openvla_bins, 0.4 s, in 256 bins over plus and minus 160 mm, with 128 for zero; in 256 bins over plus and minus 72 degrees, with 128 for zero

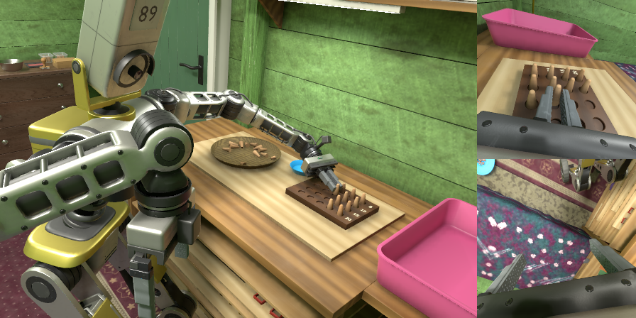R -102 166 523, -6 90 43, 23 -41 88, 110. L 310 87 1186, 41 68 -60, -89 15 -43, 14. Base. Camera 636, 6 -90 -43

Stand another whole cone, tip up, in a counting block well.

128 128 128 128 128 128 255 128 134 131 127 128 129 11 128 128 128
